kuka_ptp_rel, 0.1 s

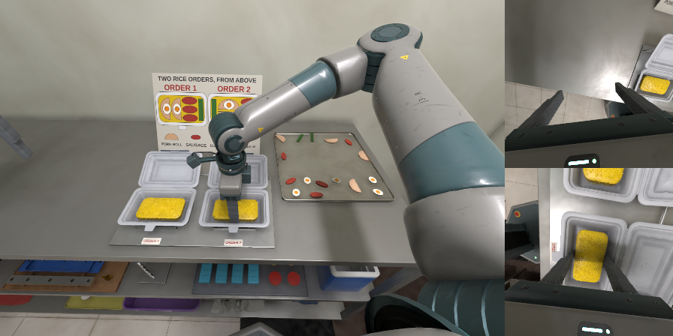R joints 106 27 -113 124 -86 70 23, 473 -91 859, 0 0 -100, 94 -34 0, 77. L joints 112 52 -97 81 102 -102 29, 645 428 1053, 0 0 -100, 0 -100 0, 128. Torso joints 618. Base. Head -19 44. Camera 134 -25 1348, 68 -24 -69, -32 -95 0

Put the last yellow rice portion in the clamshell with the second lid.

R: PTP_REL {A1 0.49, A2 0.06, A3 0.39, A4 0.01, A5 0.71, A6 0.31, A7 -0.19}
R: GRIP(86.7)
